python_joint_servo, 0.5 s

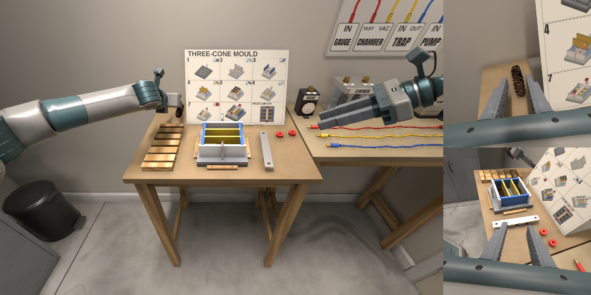R joints 73 72 -54 111 -63 62 -30, 589 -285 175, 34 74 -58, 91 -42 0, 40. L joints 89 37 -91 91 -142 55 67, 875 201 77, 84 -7 -54, -8 -100 0, 37. Torso joints 582. Base. Head 0 40. Camera 140 -2 457, 76 0 -65, 0 -100 0
right.servo_j([1.277, 1.255, -0.942, 1.930, -1.092, 1.082, -0.520])
right.gripper.move(0.040)
left.servo_j([1.548, 0.652, -1.584, 1.593, -2.475, 0.968, 1.166])
left.gripper.move(0.037)
torso.move(0.582)
base.move(0.000, 0.000, 0.000)
head.move(0.001, 0.700)

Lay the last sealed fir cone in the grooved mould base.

right.servo_j([1.279, 1.268, -0.956, 1.926, -1.070, 1.066, -0.537])
left.servo_j([1.530, 0.584, -1.583, 1.518, -2.532, 1.018, 1.236])
torso.move(0.584)
head.move(0.000, 0.700)
